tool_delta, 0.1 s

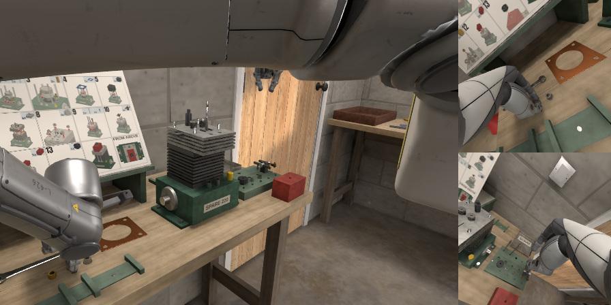R 116 70 928, 0 100 0, -73 0 69, 11, tips 15 31 134, 17 70 135, 7 47 80, -11 44 71. L -294 406 510, 0 100 0, 73 0 -69, 2, tips 16 -38 135, 18 -62 136, 7 -49 68, -11 -47 60. Base. Camera 422, 2 29 96, 100 -6 0

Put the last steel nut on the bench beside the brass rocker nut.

R500500500500500500499t500500500i500500500m500500500r500500500 L500500501500500500499t500500500i500499500m500500500r500500500 B500500500
